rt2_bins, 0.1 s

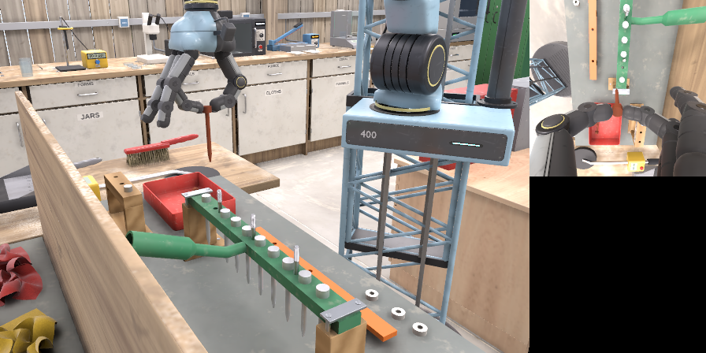R 462 -304 293, 10 6 -99, 82 -57 5, 13, tips 0 -20 157, 30 95 176, 0 17 159, -30 103 173. Camera 1210 144 495, -85 -38 -36, -40 92 -1

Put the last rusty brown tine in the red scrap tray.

0 113 116 129 136 121 128 255 128 128 128 128 128 128 128 128 128 128 128 128
